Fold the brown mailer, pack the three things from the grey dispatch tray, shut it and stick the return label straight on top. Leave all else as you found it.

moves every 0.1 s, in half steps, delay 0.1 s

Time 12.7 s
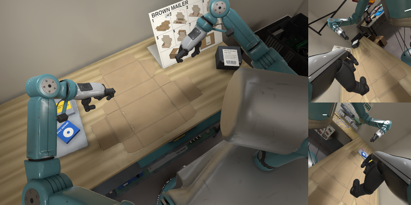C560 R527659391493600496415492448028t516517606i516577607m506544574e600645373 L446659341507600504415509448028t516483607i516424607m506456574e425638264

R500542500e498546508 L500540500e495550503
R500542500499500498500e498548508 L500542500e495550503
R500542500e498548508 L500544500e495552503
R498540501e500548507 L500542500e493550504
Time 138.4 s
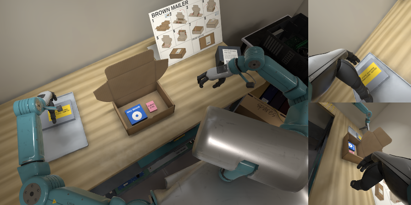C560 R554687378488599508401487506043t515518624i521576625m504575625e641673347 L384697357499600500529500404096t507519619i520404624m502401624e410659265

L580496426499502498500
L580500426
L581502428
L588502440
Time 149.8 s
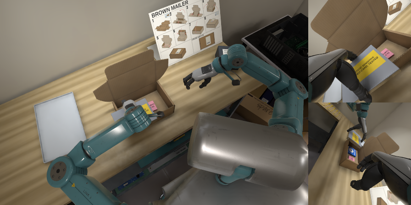C560 R537687377487599507401488493043t515518624i521576625m504575625e629673358 L470694344500600500548500412096t505517620i522390621m504391623e424664282

hold
hold
hold
hold
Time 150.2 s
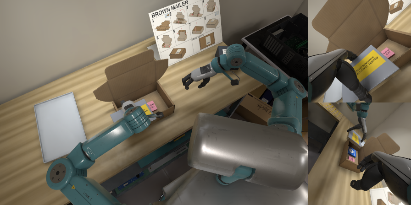C560 R537687377487599507401488493043t515518624i521576625m504575625e628673359 L470694343500600500548500412096t505517620i522390621m504391623e424664280

hold
L517504537
L531510574
L542514592
L539516586
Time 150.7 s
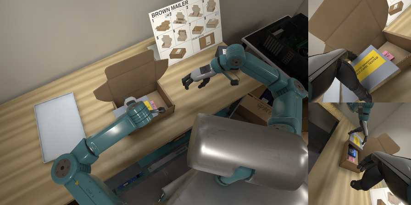C560 R537687377487599507401488493043t515518624i521576625m504575625e628673359 L473696351500600500548500412096t505517620i522390621m503391623e428665286

L530526568
L520540546
L511552523e515520505
L504556507e504524495
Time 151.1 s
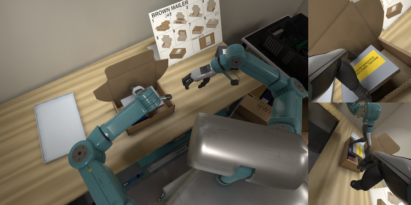C560 R537687377487599507401488493043t515518624i521576625m504575625e628673359 L479701366500600499548499412096t505517620i522390621m504391623e438667295

L500558500e501528490
L500554500e501528490
L500544500e500522493
L499532498e501516495
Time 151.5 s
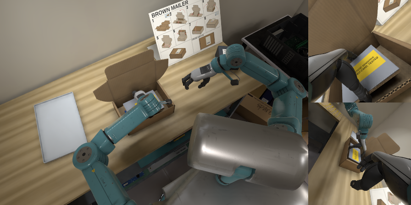C560 R537687377487599507401488493043t515518624i521576625m504575625e628673359 L480713367500600500548500412096t505517620i522390621m503391623e439672294

L500518500e501508497
hold
hold
hold
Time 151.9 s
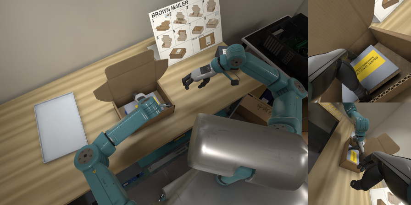C560 R537687377487599507401488493043t515518624i521576625m504575625e628673359 L480717367500600501548501412096t505517620i522390621m503391623e439674293

hold
Lt500481504i500511503m500511501
Lt500501500i500500501m500500501
Li500499500m500499500
L500504500t500502499i500500499m500499499
Lt500501499i500500499m500499498
hold
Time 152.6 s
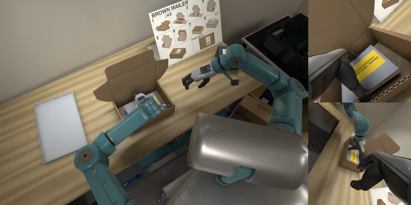C560 R537687377487599507401488493043t515518624i521576625m504575625e628673359 L480718367500600501548501412096t505520619i522387620m504389622e439674293

Lt500500499
hold
L498482501t500499500
L498448501m500498500
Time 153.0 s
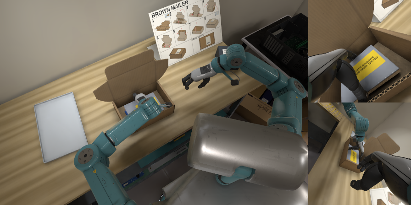C560 R537687377487599507401488493043t515518624i521576625m504575625e628673359 L480718367500600501548501412096t505520618i522387619m504389621e439674293

L500420500i500501500
L502410499i500502501
L492418491i500503502e489454504
L474430476t504501500i499501501
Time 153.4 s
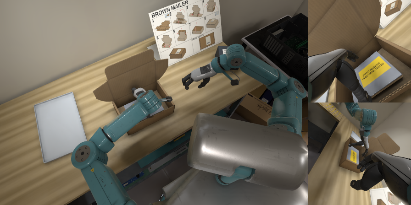C560 R537687377487599507401488493043t515518624i521576625m504575625e628673359 L480704366500600500548500412096t505520618i522388620m504387621e439668295

L455450454t507501500i499499500
L438470437t508501500
L429484426500504500500i500498499
L427488422500512500500t503500501
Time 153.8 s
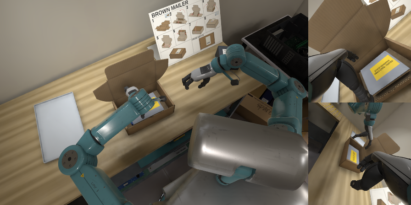C560 R537687377487599506401487493043t515518624i521576625m504575625e628673359 L472693358500600501548501412096t511520618i521388620m503387621e430663288

L433490428501526502500t502499501m501499500e432492398
L441492437502538503500
L449490448505546504500
L460492459505548501500
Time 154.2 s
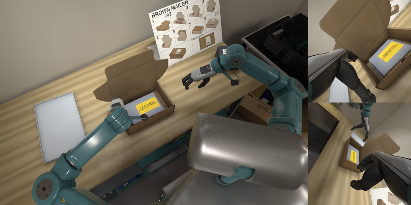C560 R537687377487599506401487492043t515518624i521576625m504575625e628673359 L458690343499600502532503405096t515520619i521387620m504386621e416662267

L466494464505548501500
L469494470505548504500
L470494471505548504500
L472496472504548502500
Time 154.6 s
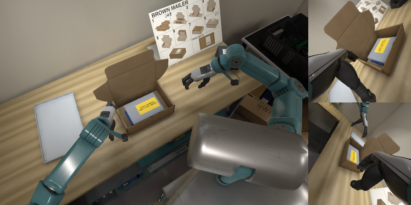C560 R537687377487599506401487493043t515518624i521576625m504575625e628673359 L450689335498600507497507400096t515520619i521387620m504386621e411661248

L472496472505548501500
L472496472505546501500
L471494473506546503500
L472496472506548503500
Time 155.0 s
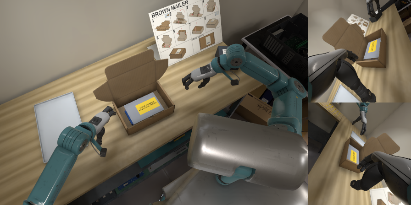C560 R537687377487599507401488493043t515518624i521576625m504575625e628673359 L444688329500599512464511407096t515520619i521387620m504386621e410659236

L478496478504538502500
L490498490501520502500
hold
hold
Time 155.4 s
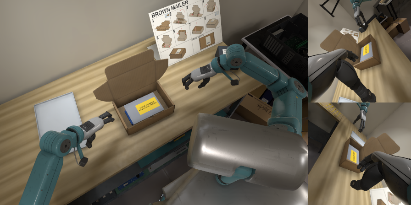C560 R537687377487599507401488493043t515518624i521576625m504575625e628673359 L440687325501599515441513420096t515520619i521387620m504386621e410658232

hold
R492494514506488506500t500497500i500503500m500503500 L492494514508512502500t500497502i500501501m500503502
R484488528512476514500t500492500i500508500m500508500 L486488527517524502500t500491504i500507504m500508504
R479484535514470517500 L483486535520530502500t500488505i500511505m500512504
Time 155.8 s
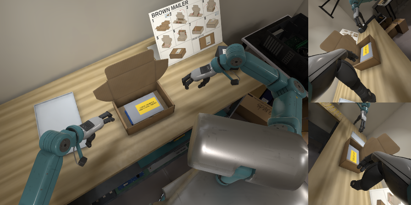C560 R537686378485599508402486489043t515518624i521576625m504576625e627673359 L440686326501599517438514423096t515519619i521387620m504386621e410659233

R481484534513470515500 L483486535521530504500t500489504i500512505m500512503
R481484534513470515500 L483486535521530504500t500492502i500510502m500510501e501508534
R481486534513470515500 L482486536522530501500t500494501i500508501m500512500e502508536
R481486534514470517500 L482486536522530501500t500496500i500511500m500511500
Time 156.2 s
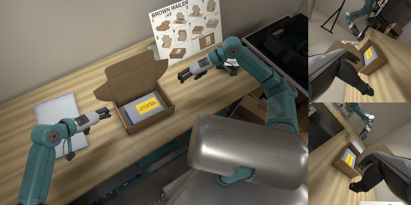C560 R532683386471595512409477466058t515510624i521583625m504583625e621676361 L436683333504595531423523441092t515507624i521400625m505400626e410661239

R482486536516470516500 L482486536521530504500t500497500i500512500m500512500
R482486536515470514500 L482486536521530504500t500492500i500511500m500505500
R480486537513470515500 L482484536521530504500t500488500i500505500m500505500
R479486535513470515500 L482486536521530504500t500489500i500503500
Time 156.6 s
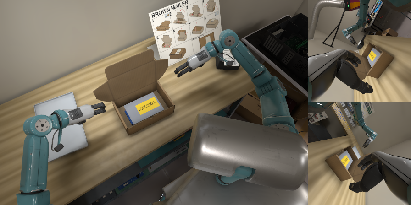C560 R527680393458589514422472445058t515510624i521583625m504583625e613677365 L432680342511589543411529463073t515501625i521414625m505413625e411664248

R480486537515472514500 L482486536521530504500i500507500m500505500
R480486537516472516500 L482486536520530502500t500501500i500501500m500502500
R479486535514470517500 L482486536521530504500t500497500i500502500m500502500
R475486533513470515500 L486486540521530504500t500499500i500497500m499499500
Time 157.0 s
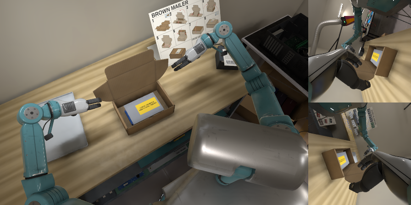C560 R522676401444582512439470426058t515510624i521584625m504583625e602675368 L428676349520582553405530489058t515491625i521419626m505417625e414664261

R467486526514472513500 L496486541520528502500
R452490505510482510500 L522490543513520502500
R438494485506490506500 L547496542506510503500
R433498472 L563498540e515502521
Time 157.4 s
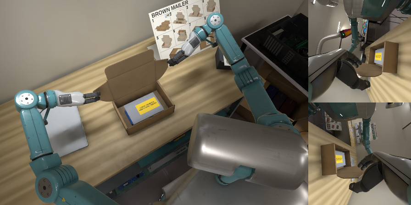C560 R515673405434575507458471414058t515510624i521584625m504583625e589670371 L429673358530575559405529512058t515490625i521417626m504417625e420660275

R437498467 L562500536e511504515
R459500477 L540500521
L516500507502500499500
hold
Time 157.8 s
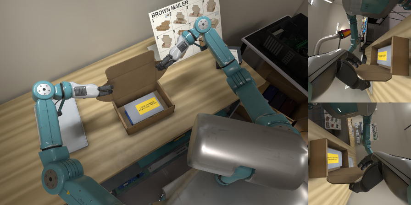C560 R502673399434575507460472413058t515510624i521584625m504583625e582671371 L440673365530575559405528513059t515490625i521416626m504416625e423661279

hold
hold
hold
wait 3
R500500496502528499500 L504502500498474501500
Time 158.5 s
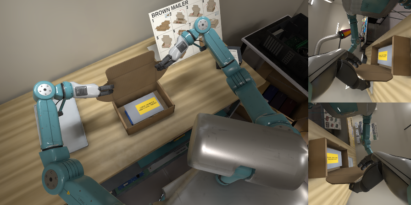C560 R502673399434575507460472413058t515510624i521584625m504583625e582671371 L440673365530574560405528513059t515490625i521416626m504416625e423661279

R497500488502554499500 L509502499498448501500
R501498481499556498500e572538484 L512498493498446501500
R500498484497544499500 L513496490497456499500
R499502487496538498500 L512498493496462498500
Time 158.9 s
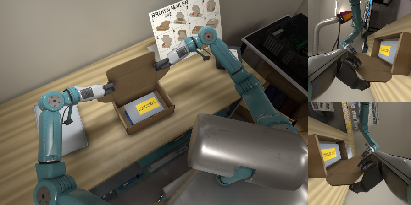C560 R502673398441576528433473430059t514510624i521584625m504584625e593677369 L441673365510576564405527483059t514491625i521416626m504416625e417665268

R498502485494536497500 L514500492495464496500t501499500m500501500
R498500485491536496500t502500500 L514500492493464495500
R496500486491534496500m500501500 L515500494493464495500t502499500e488478479
R495500484491534496500t503500501m500501501 L516498495492464493500t502498500
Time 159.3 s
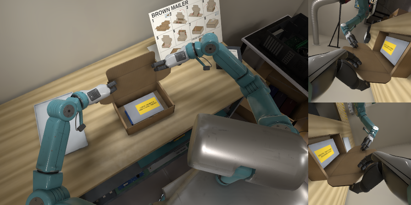C560 R503673395452579538417472451059t513509624i521584625m504584625e599679367 L444673363495579561414527458059t514491624i521416626m504417625e414664260

R494500485488536495500 L516498495491466492500t503498500
R492498486485536497500t504501501 L517498497488466491500
R490498487482534497500 L519498501486466487500m500499500
R489498485480530498500 L520498502487468485500
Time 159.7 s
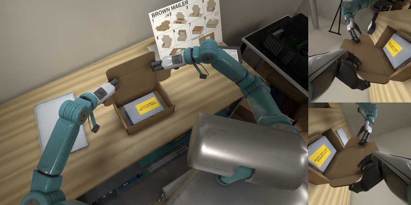C560 R502673392464584541407472476059t515509625i521584625m504583625e599679368 L446673362485584553429528436058t515490624i521416626m504417625e413660258

R487500485478528499500t503501500 L520498502488472484500
R483498482478524499500 L523498503488478484500
R479498480481516499500m500502500 L528498505488484484500
R474500476486504499500 L534498506490494487500
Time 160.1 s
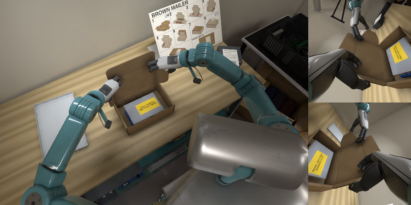C560 R499673388472590534404471498059t515509625i521584625m504583626e594678368 L451673363486590542445529421058t515490624i521416626m504417625e414659262

R471500473490494499500 L540498509493506492500
R469498474497488499500t502502499 L539498512498514497500
R469500479503486501500m500499499 L535500512501516502500
R480500486503488501500 L521500509502510503500t502497500
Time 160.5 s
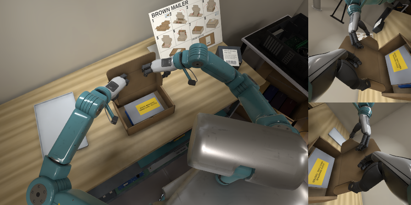C560 R493673383472592528404472495061t516508624i521584625m504585626e588678369 L459673365493592539443529423059t515491624i521416626m504417625e416659268

R495498496501494502500t501503500m500499500 L508498502503504501500
R516492507492492509500 L486492492505508488500
R533486518483486519500t501504500 L467486482506514474500t501496500
R543484526479482524500t500503500 L453484479505518469500
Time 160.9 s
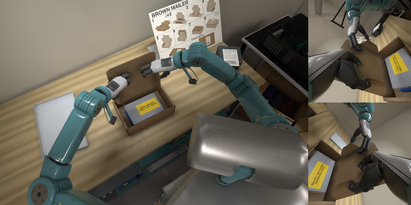C560 R493672383466591523406467489060t516509624i521584625m504584625e587678368 L459672364499591542439533428059t516490624i521416626m504417625e416660268

R545486529478478522500t500503500 L451486480504522470500
R544492532480472517500 L449492483502528476500t500498500
R543496535483468510500t499502500 L445498485500532479500
R542500536483466507500t499500500 L446502487497536483500t499501500
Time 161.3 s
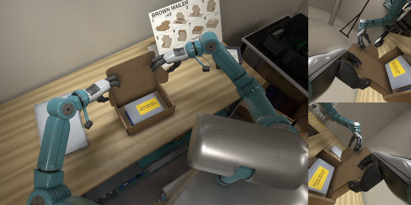C560 R502669388451587502415452479057t516511624i521584625m504584625e595681367 L449669360525587542435547440056t516488624i521416626m504417625e415665262

R540500537485466506500t499499500 L447502489497536483500t499502500
R537502536482470506500t499498500 L448502491494530482500
R532502535479478503500 L452502493489522481500
R517502529476496498500 L467502503483504482500
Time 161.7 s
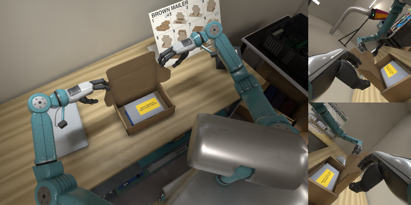C560 R510669395449583480423445467058t515511624i521584625m504584625e592678369 L439669357545583532430555454058t516489624i521416626m504417625e418666269

R501504522474514492500 L484504512478486485500
R493504516476524486500 L492504514474476487500e495490496
R490504515475526485500 L493504516472474488500
R489504513476528486500 L494504517474472487500
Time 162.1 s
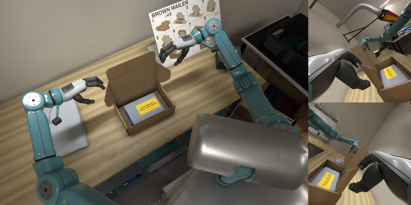C560 R511670399451582469418445485059t515510624i521584625m504584625e590675370 L435670359553582524442555440058t516489624i521416626m504417625e419663273

R489504513476528486500 L497504518475472489500
R487504514476528486500 L497504518475472489500
R485504513478526485500 L499504519475474489500
R475508505482520485500 L511508523477480492500
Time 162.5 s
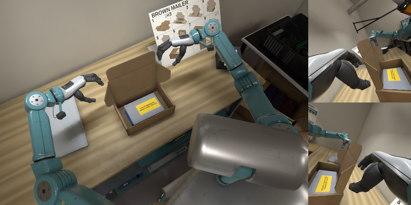C560 R508671402454581464412454511059t515510624i521584625m504584625e591675370 L435671363556581519461546420058t516489624i521416626m504417625e418662271

R460512495488512484500 L524512530479488500500
R451516482502496487500 L541516531489504509500
R447516473512480493500 L552516525500520516500
R464510470512484497500 L545512511505518513500
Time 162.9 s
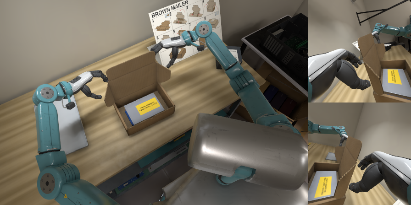C560 R500674400461584462408464516059t515510624i521584625m504584625e586673370 L441674368554584511463536414058t516489624i521416626m504417625e420660276

R486504471507498500500 L532504495505504504500
R500502472500512504500 L523502484504488495500e476516458
R502502471496518509500 L522502482507480492500
R500506472497518511500 L521504485508480493500
